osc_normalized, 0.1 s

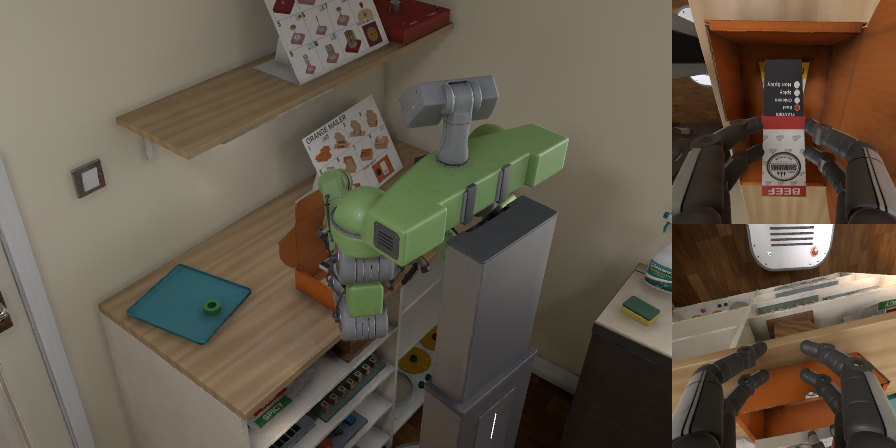R 300 -144 75, 25 12 -96, 2 99 12, 36, tips 19 -26 146, 18 26 147, -18 26 147, -18 -26 147. L 458 -89 111, 1 -11 -99, 100 9 0, 39, tips 18 27 146, 18 -28 146, -18 -31 146, -18 31 146. Base. Camera -715 990 1357, 60 -54 -58, -67 -74 0

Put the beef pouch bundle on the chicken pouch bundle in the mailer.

[-0.002, 0.002, 0.001, 0.000, 0.000, 0.000, 0.44, 0.000, 0.000, 0.000, 0.000, 0.000, 0.000, 0.000, 0.000, 0.000, 0.000, 0.000, 0.000, -0.003, 0.003, -0.080, 0.000, 0.000, 0.000, 0.62, 0.000, 0.000, 0.000, 0.000, 0.000, 0.000, 0.000, 0.000, 0.000, 0.000, 0.000, 0.000, 0.000, 0.000, 0.000]
